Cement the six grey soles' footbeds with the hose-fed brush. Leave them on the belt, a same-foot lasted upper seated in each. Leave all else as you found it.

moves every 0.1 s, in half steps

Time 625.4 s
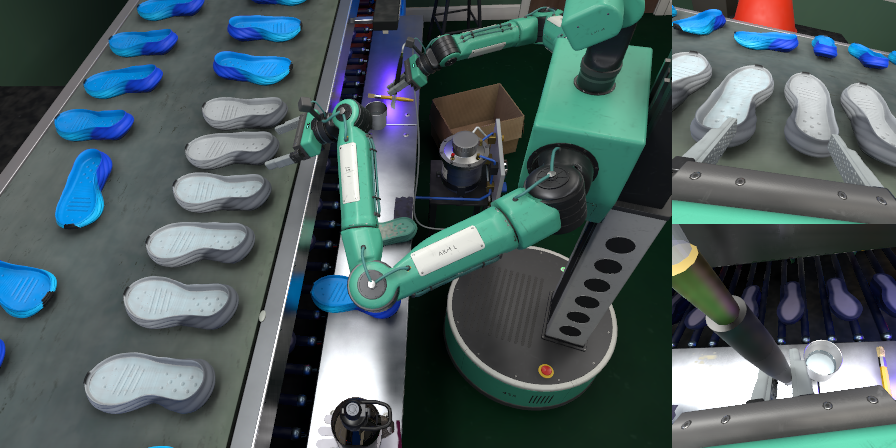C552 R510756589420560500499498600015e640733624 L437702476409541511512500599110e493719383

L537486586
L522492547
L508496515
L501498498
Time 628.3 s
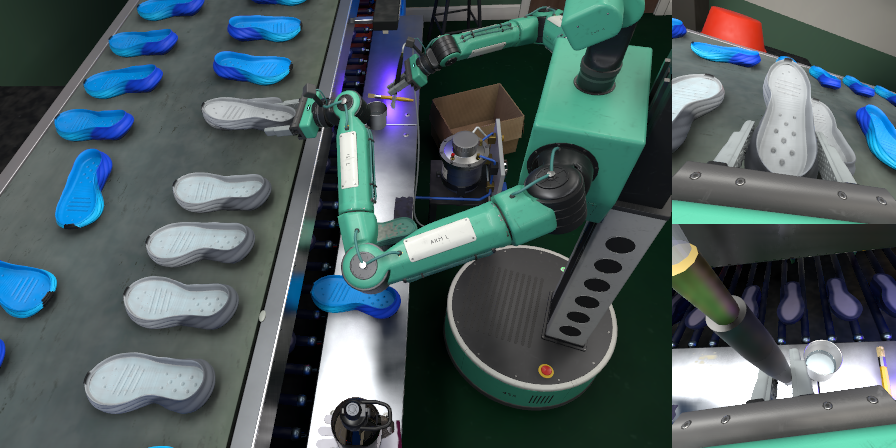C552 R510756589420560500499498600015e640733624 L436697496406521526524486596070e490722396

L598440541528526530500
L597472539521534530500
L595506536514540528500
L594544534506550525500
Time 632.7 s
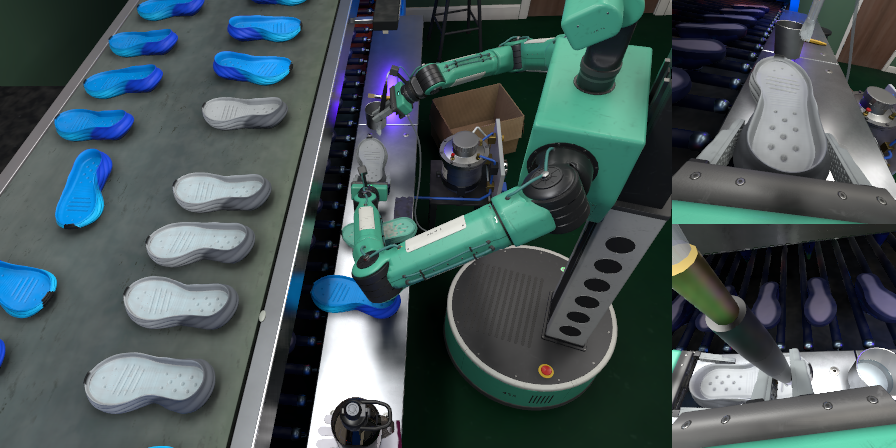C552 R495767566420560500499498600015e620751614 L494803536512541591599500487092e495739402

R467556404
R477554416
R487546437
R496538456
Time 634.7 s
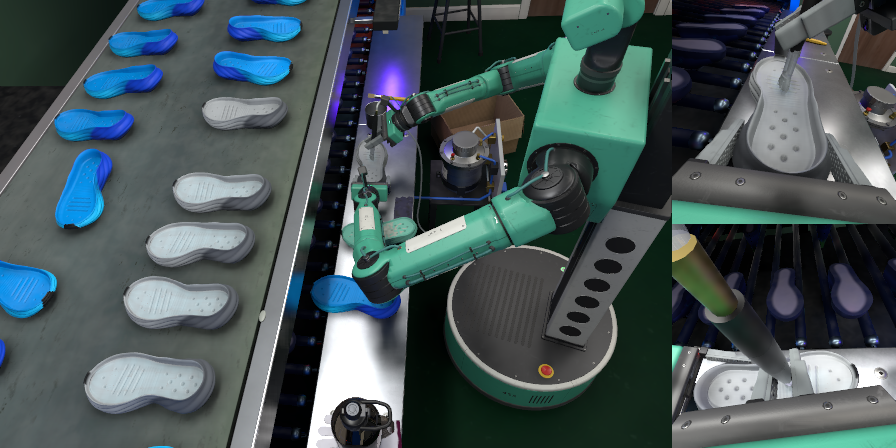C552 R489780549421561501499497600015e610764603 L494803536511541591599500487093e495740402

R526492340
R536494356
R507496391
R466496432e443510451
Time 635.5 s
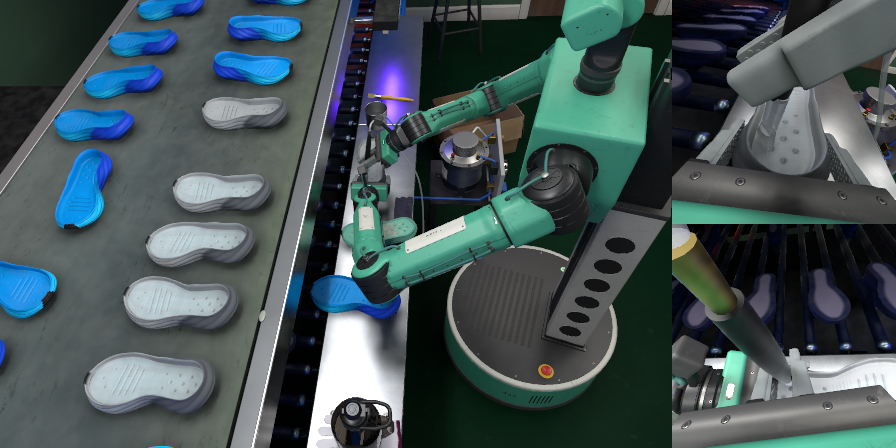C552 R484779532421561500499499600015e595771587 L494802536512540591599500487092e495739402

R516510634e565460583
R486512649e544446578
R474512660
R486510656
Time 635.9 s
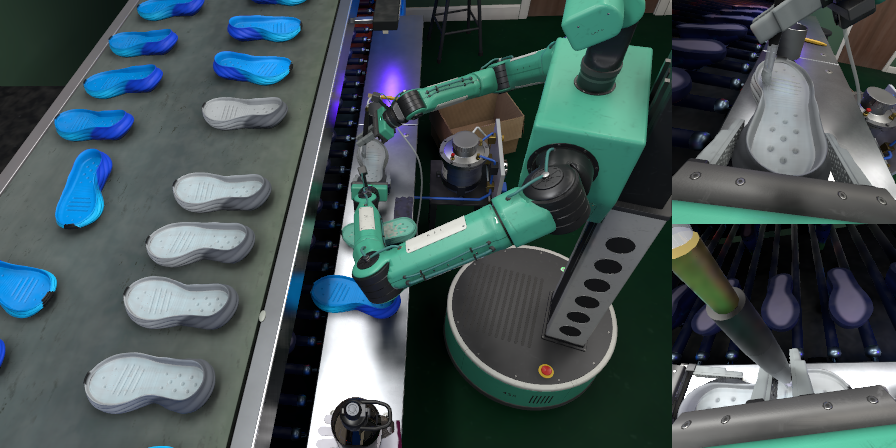C552 R482780562421561500499499600015e607762603 L494802536511541591599500488093e495740402

R522502623
R555494575
R582500508
R588506445
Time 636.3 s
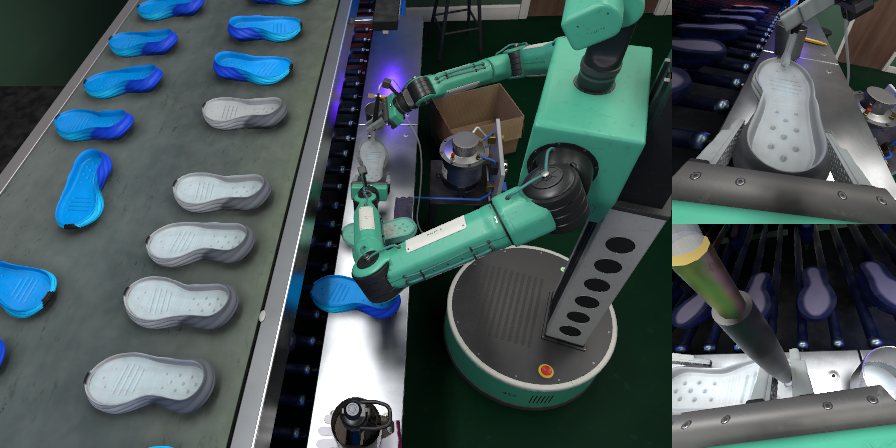C552 R493780572420560500499498600015e620755611 L494802536511541591599500487093e495739402

R563506388
R524498354e457558446
R483494336e412564424
R463494340
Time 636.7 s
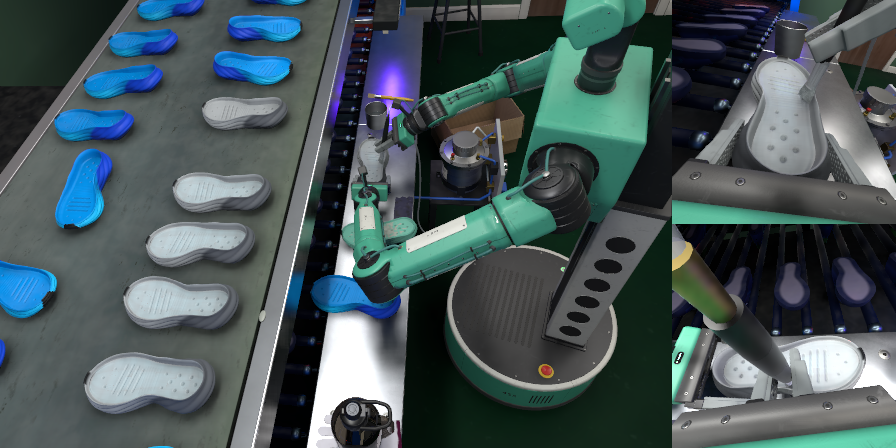C552 R496780544421561501499497600015e614766602 L495803536511541591599500488093e495740402

R479494356
R498494379
R476496414
R440498452
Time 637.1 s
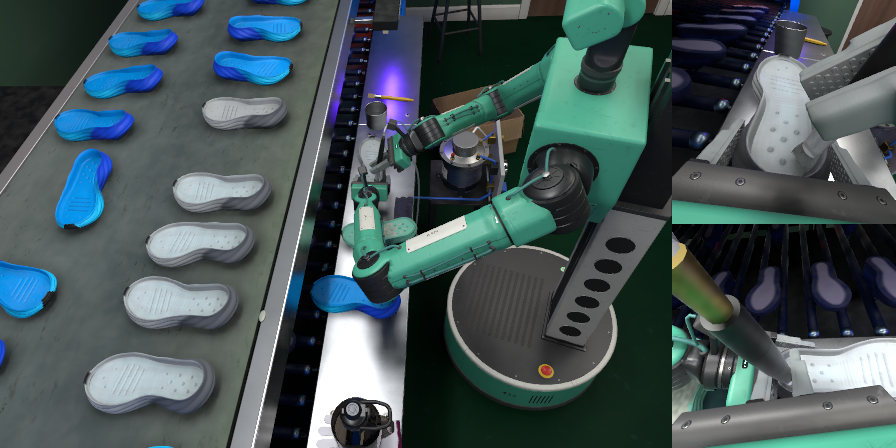C552 R490779523421561501499498600015e600775585 L495802536511541591599500488093e495740402

R438498502e456486492
R462502551e492476529
R499504603e543470567
R522508642e574462588
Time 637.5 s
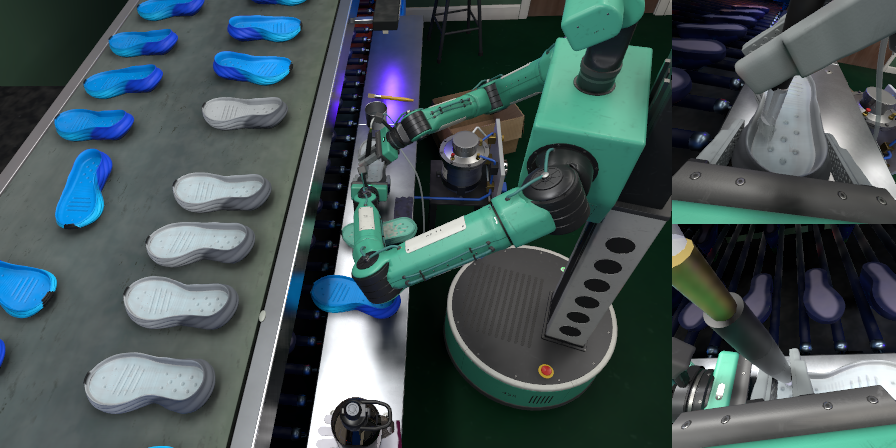C552 R484779536421561500499499600015e597771589 L494802536512540591599500487093e495739402

R500512656e561452584
R469512654
R480510647
R520506635
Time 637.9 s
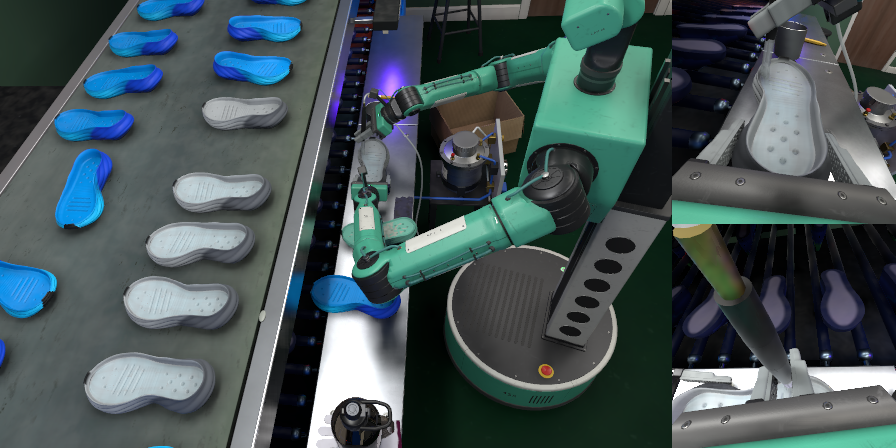C552 R481781566421561500499499600015e608761604 L494803536512540591599500487093e495740402

R563500589 L501498498
R585498529
R587504449
R568508390
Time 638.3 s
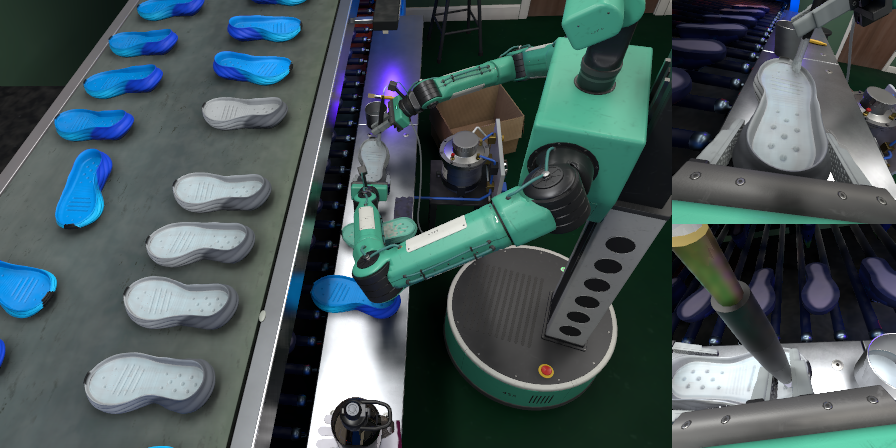C552 R495781571420560500499498600015e623757611 L494802536511541591599500488092e495739402

R519502355e455558445
R474494344
R469494334
R488494336
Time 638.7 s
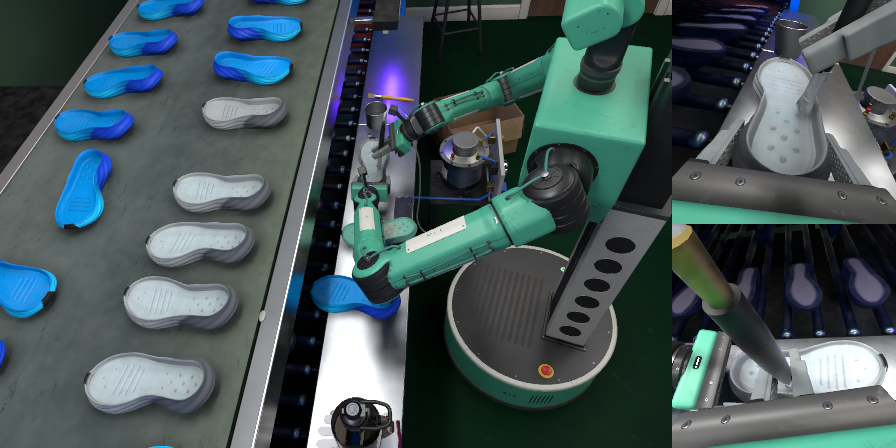C552 R494780541421561501500497600015e609770596 L494803536511541591599500488093e495740402

R482494365e425542414
R458496410
R439498473
R444502528
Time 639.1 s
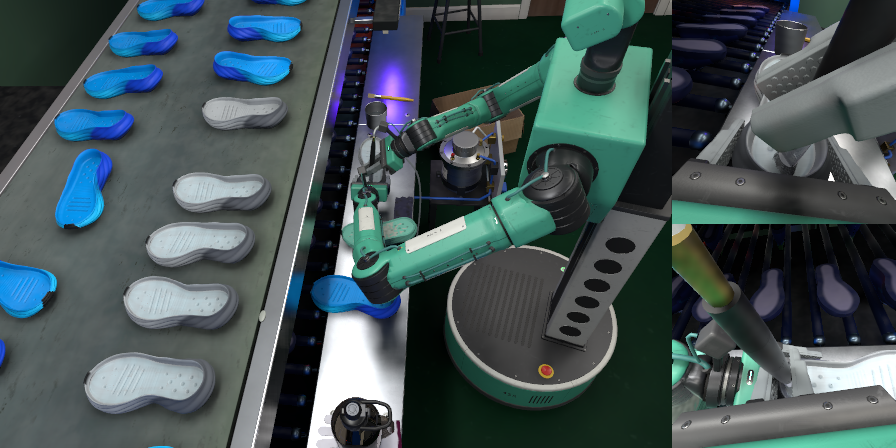C552 R485779523421561501499498600015e595775582 L494803536512541591599500487093e495740402

R485502569
R523506594
R518510624e560464579
R490512649e545448580
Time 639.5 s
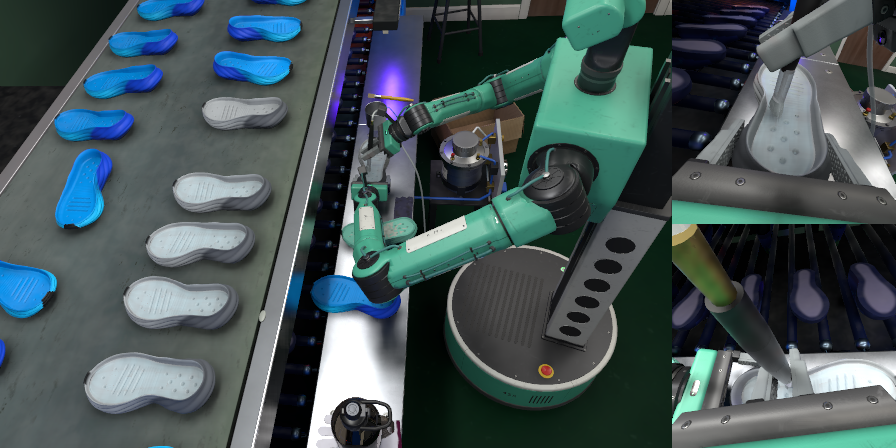C552 R485780544420561500499499600015e603770593 L495802536511541591599500488093e495740402

R475512663e538442576
R483512659e541444566
R518504630
R554496584
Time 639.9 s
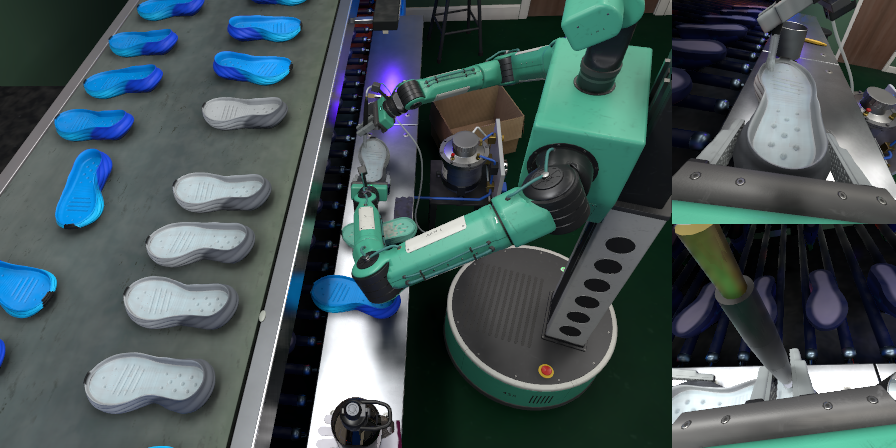C552 R484781573420561499499500600015e612758607 L494802536511541591599500487093e495739402

R582498515
R589506450
R563506388
R525500350
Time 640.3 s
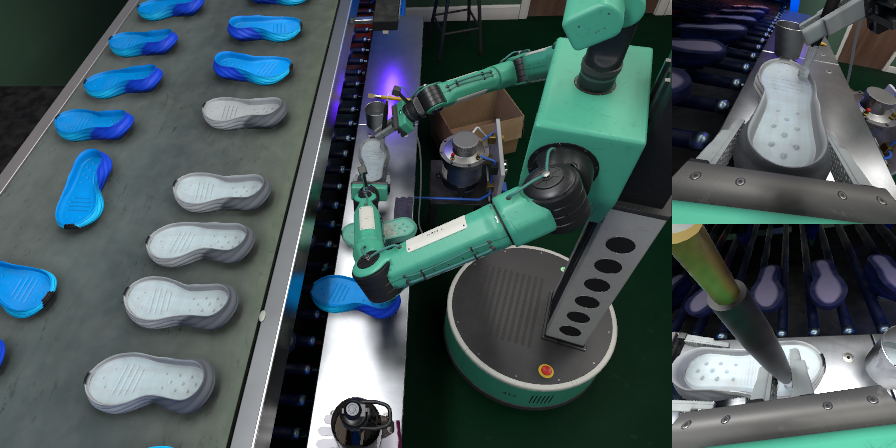C552 R498781561420560501500497600015e623760608 L495802536511541591599500488093e495739402

R489494332e416570417
R470494332e399562405
R472494345e408554404
R481494367e426542412
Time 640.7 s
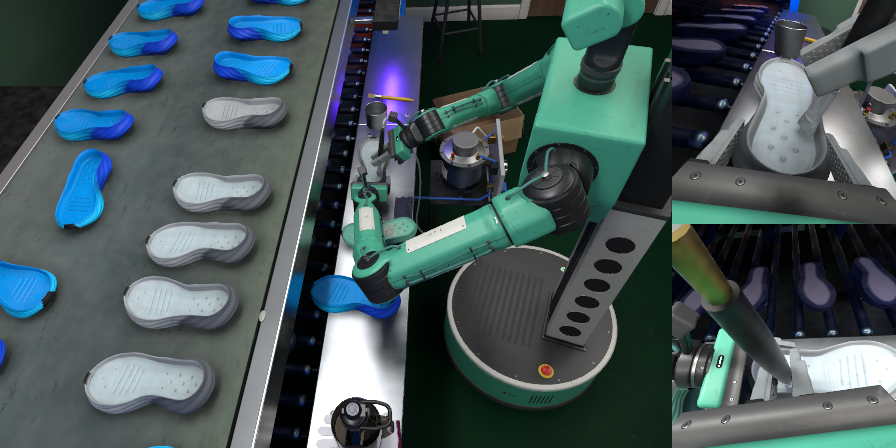C552 R493779530421561502500497600015e605773590 L494803536512541591599500487093e495740402

R477496418
R465500478
R477502551
R499504605
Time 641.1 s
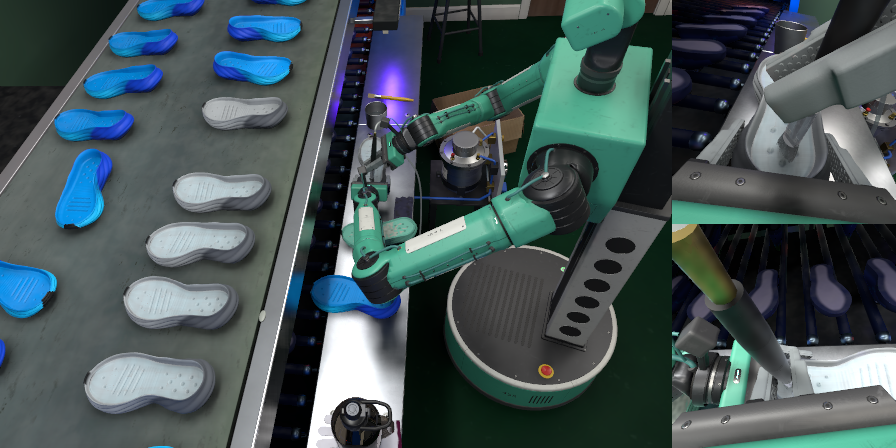C552 R488779527421561500499499600015e599774585 L494802536512540591599500487093e495739402

R515510644e571454591
R520512661e579442598
R514512667
R506502658
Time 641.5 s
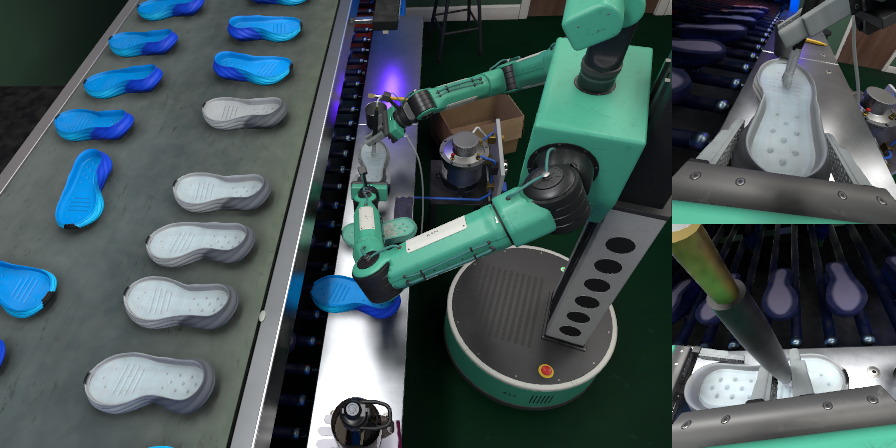C552 R490781562421561499499500600015e614764603 L494802536512541591599500487093e495740402

R505452611
R505402554
R506416515
R502464501
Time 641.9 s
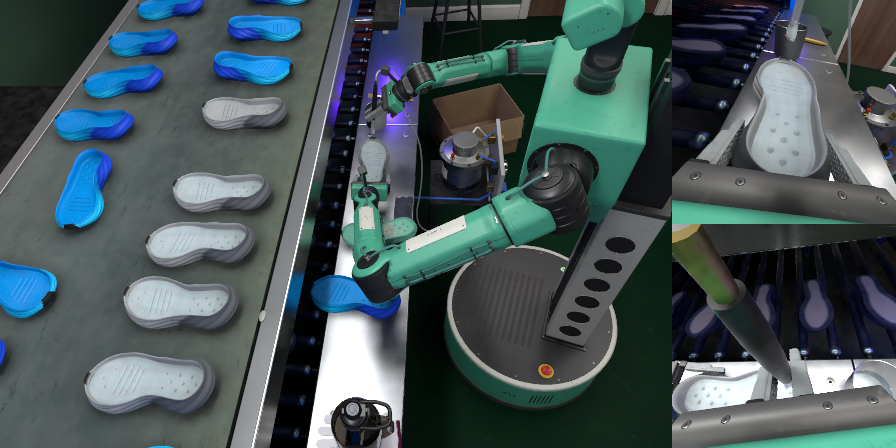C552 R491767573421561500499498600015e617753612 L494802536511541591599500487092e495739402

hold
hold
R503498499
R505510497
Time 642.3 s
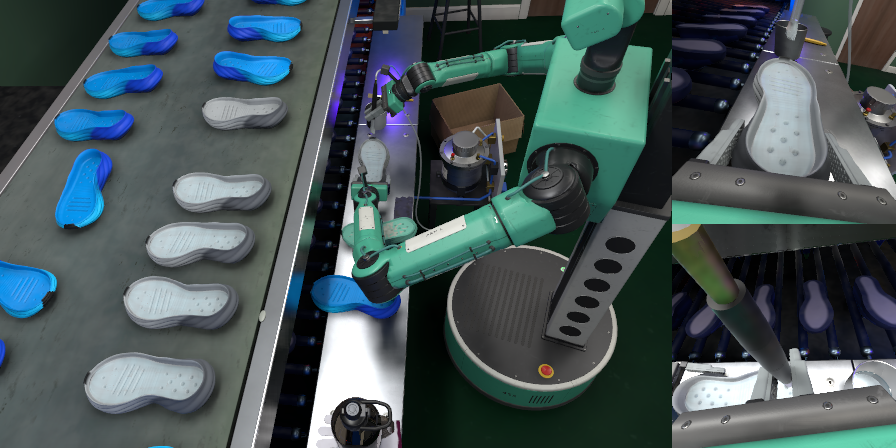C552 R490767573421561500499498600015e617753612 L494802536511541591599500487092e495739402

R511536499
R512558502
R512562502
R511546499
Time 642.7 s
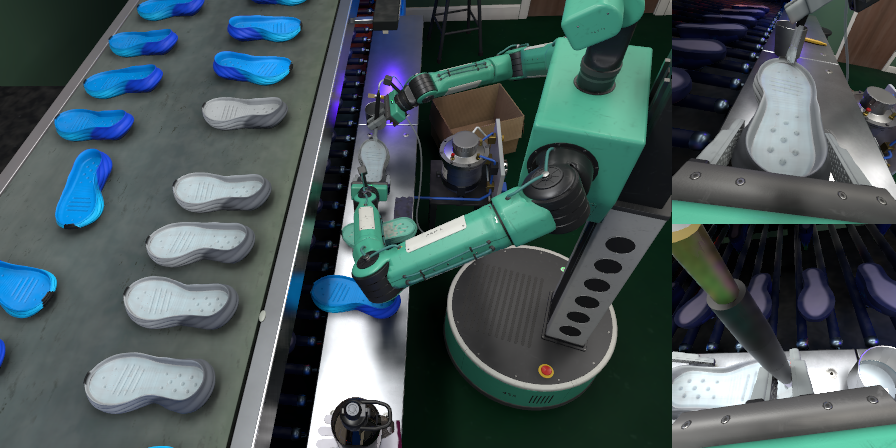C552 R492779574421561500499498600015e621756611 L494802536511541591599500487092e495739402

R511522497
R515506492e507496504
R529506476e512500502
R534506461
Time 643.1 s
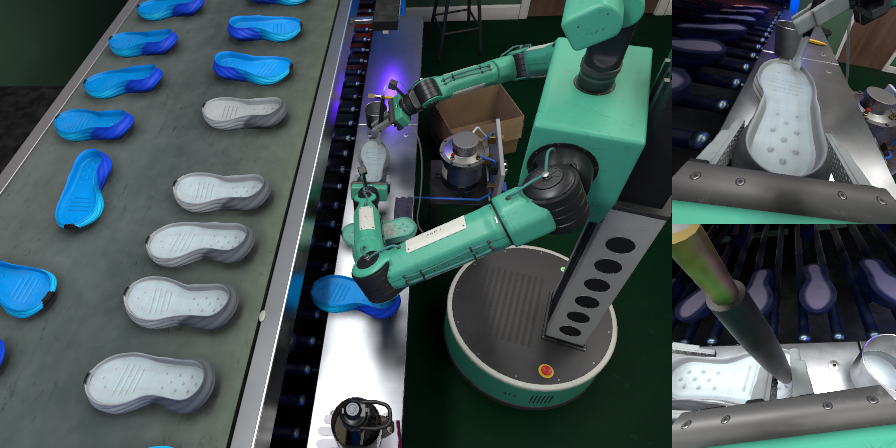C552 R496780571420560501499498600015e624757611 L494802536511541591599500487093e495739402

R527506456
R514504471
R501500496
R491498520
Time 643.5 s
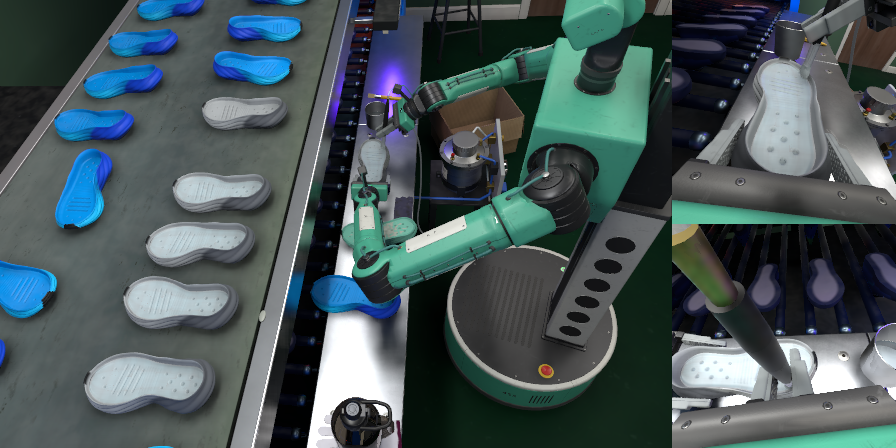C552 R498781567421561500499498600015e625759610 L494802536511541591599500488093e495739402

R477494539
R470494539
R475494523
R486494504
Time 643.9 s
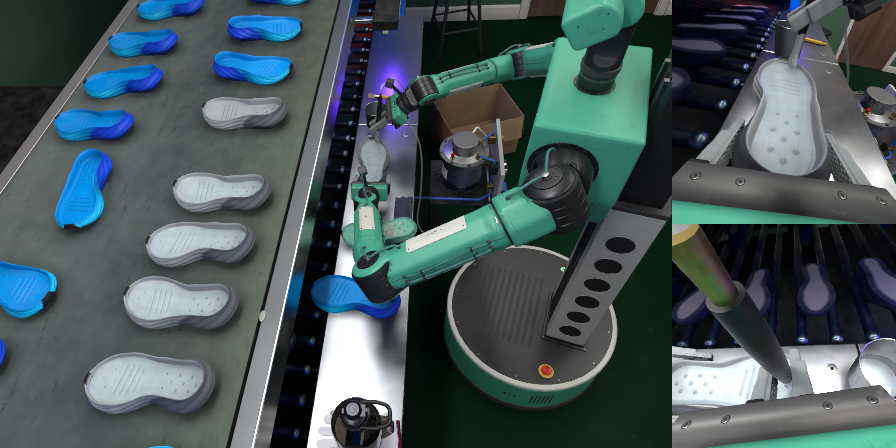C552 R493780574421561500499498600015e622756611 L494803536511541591599500488092e495739402

R494486487
R497466484
R501434492
R504424499
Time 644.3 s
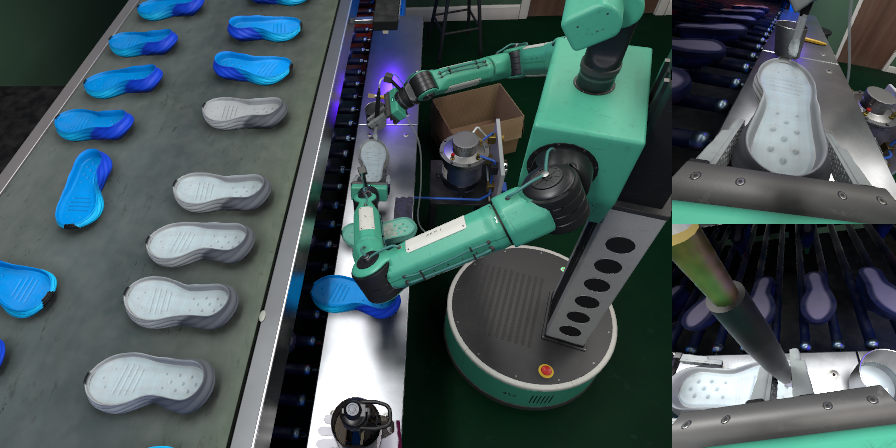C552 R492771572421561500499498600015e619755611 L494803536511541591599500487092e495739402

R504450501
hold
hold
hold
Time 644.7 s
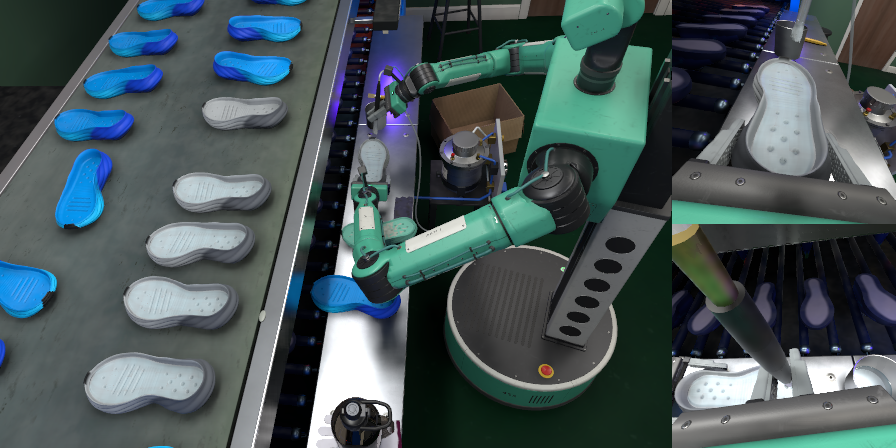C552 R493768572421561500499498600015e618753613 L494803536511541591599500488092e495739402

hold
hold
hold
hold
R528480524 L501498498500500500474
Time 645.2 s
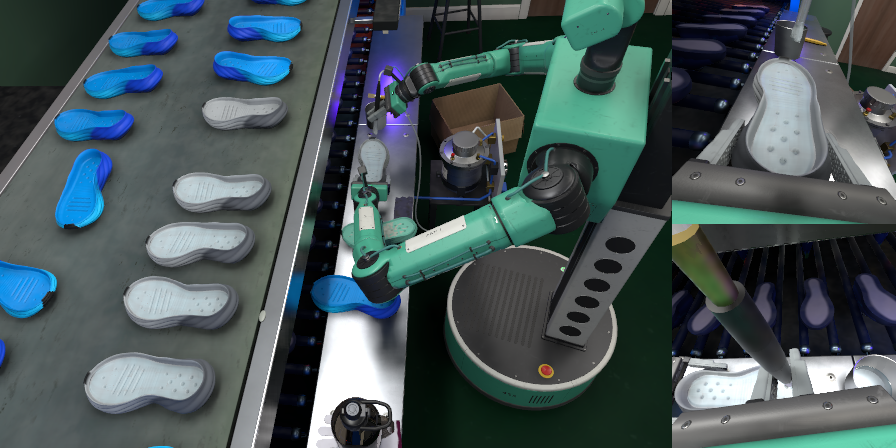C552 R493767572421561500499498600015e618753613 L494803536511541591599500487092e495739402

R555460550 L501496498
R575448567 L503488499
R575448567 L503476499
R556460553 L502446494506498500500
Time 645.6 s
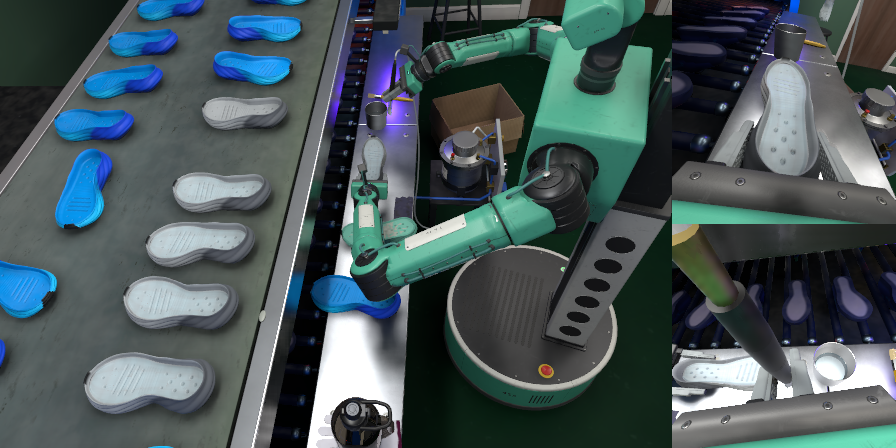C552 R506759585421561500499498600015e634741621 L495801536511541591599500488071e494737402

R534474530 L502414488513494498500
R515488511 L501390479520490498500
L503378473526488498494
R501498498 L504370468532486498500
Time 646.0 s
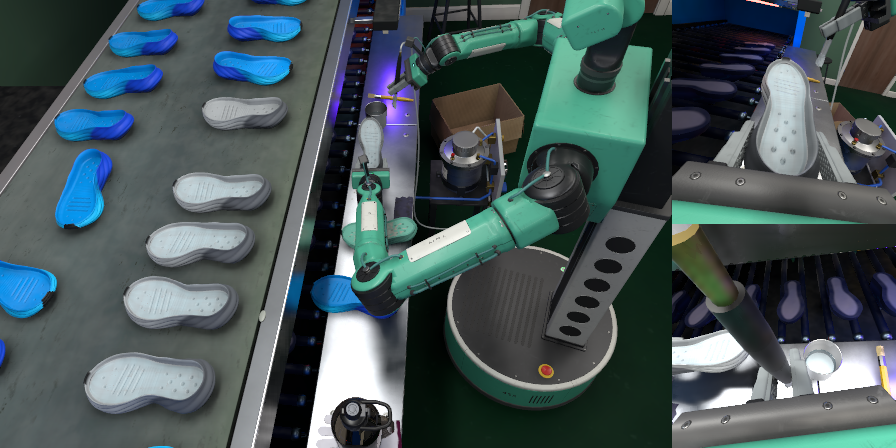C552 R510756589421561500499498600015e640735623 L495780532506529595600500494070e495734391

L504364463539486498500
L503362461541484497500
L501362458541482497500
L495364458537478498500
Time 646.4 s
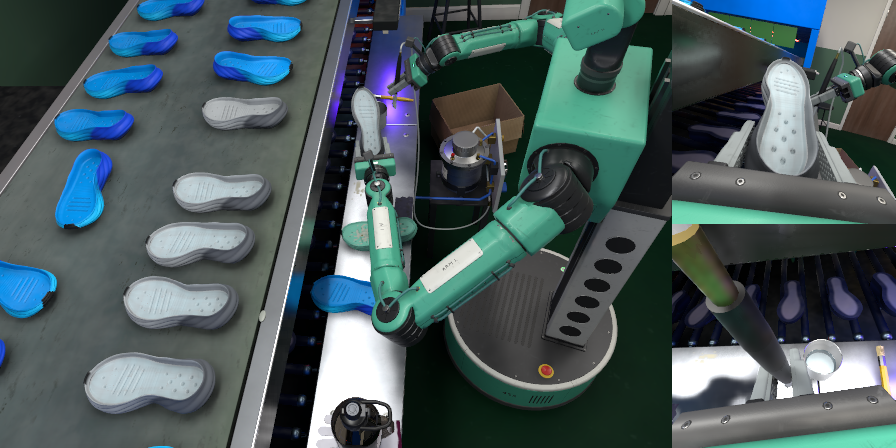C552 R510756589421561500499498600015e640735623 L495748524493500600600497507069e505745378

L485368457532474498500e547550474
L468374458525466500500e530532485
L451384456519458500500e508506494
L430392456511448497500e480476504
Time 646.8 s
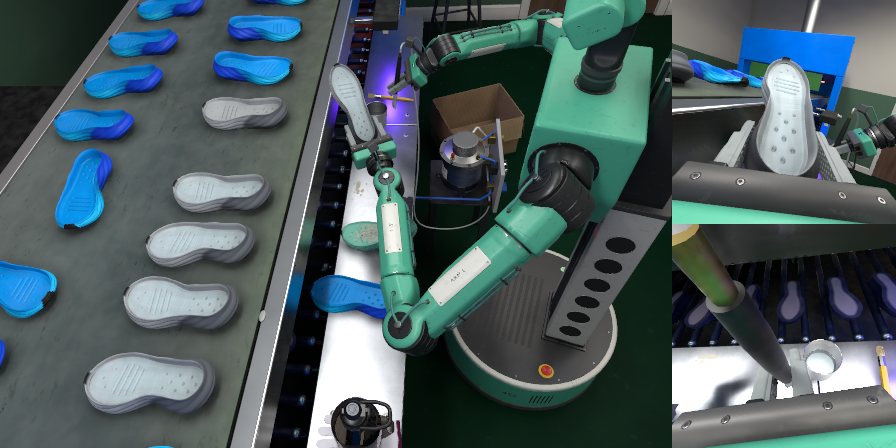C552 R510756589421561500499498600015e640735623 L487723515466485593594494533069e511749373

Re497496503 L417396453504440495500e465458516
L410400453497436495500e456454532
L409404451496436494500e453454545
L407410450496436494500
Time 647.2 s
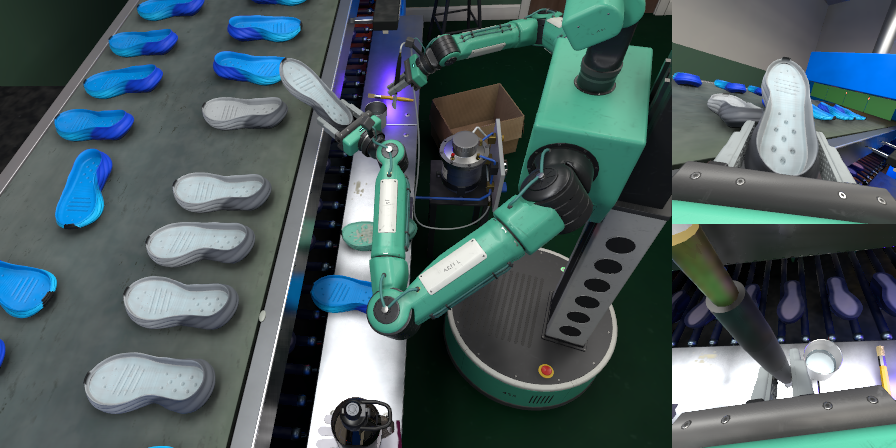C552 R510756589421561500499498600015e640735624 L467704505428489569570492571069e502740378

L405416449494438494500
L405438451490442486500
L404466453486448478500
L401504456483458469500
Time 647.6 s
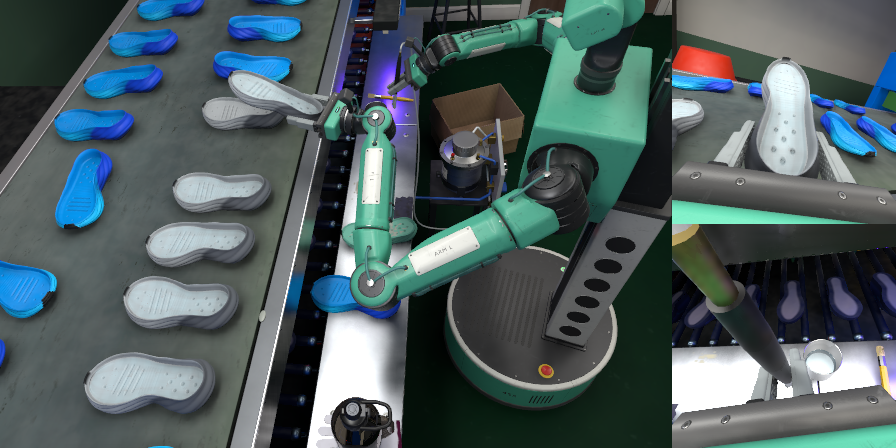C552 R510756589421561500499498600015e640735624 L447694496407503536536493593069e494730390

L399538462480468459500
L403562468480476458500
L413570475484482461500
L426570482489488471500
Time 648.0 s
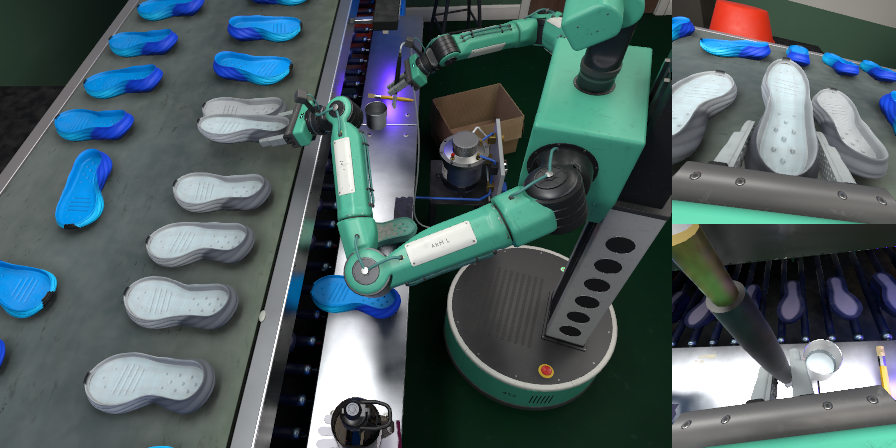C552 R510756589421561500499498600015e640735624 L428707490408534518519498598069e491726395

L441564489492492480500
L457554496495496490500
L470544501499498497540
L483532501500500500540
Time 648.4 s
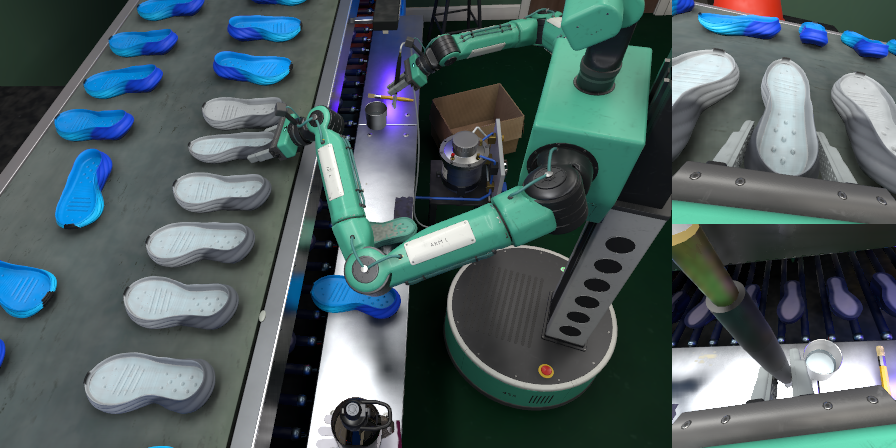C552 R510756589421561500499498600015e640735624 L419718489410541514516500599082e491727397

L492520499500500500539
L499508497
hold
hold
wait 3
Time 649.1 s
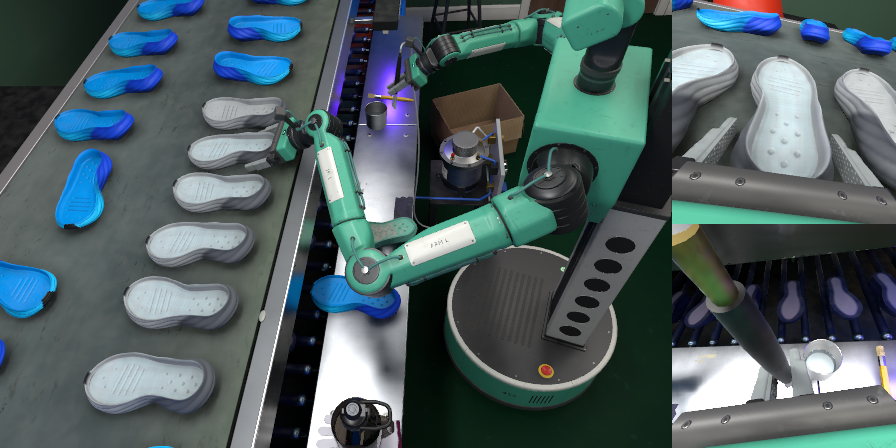C552 R510756589421561500499498600015e640735624 L418720489410541514516500599110e492728397

L525476496
L549454493
L564438498
L568438512
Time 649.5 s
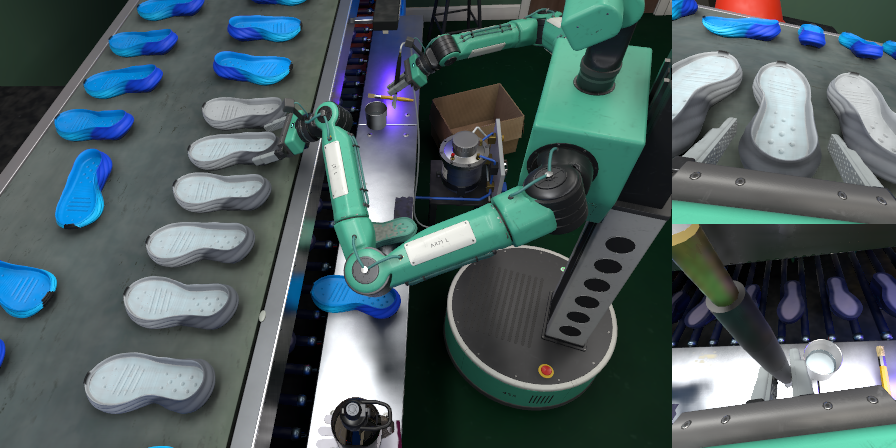C552 R510756589421561500499498600015e640735624 L426712489410541514516500599110e491726397

L562448542
L554460571500502500500
L549472599
L545478612500502500500e494488612
